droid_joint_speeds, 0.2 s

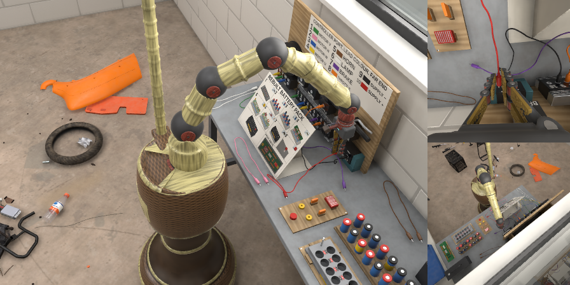R joints 16 24 27 81 2 43 -14, 660 -171 137, 8 0 -100, 5 100 0, 12. Torso joints 221. Base. Camera -315 -1125 1483, 26 64 -72, 93 -37 1

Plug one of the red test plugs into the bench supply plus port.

[-0.23, 0.13, 0.03, -0.09, -0.02, -0.13, 0.08, 0.95, 0.000, 0.000, 0.000, 0.00]
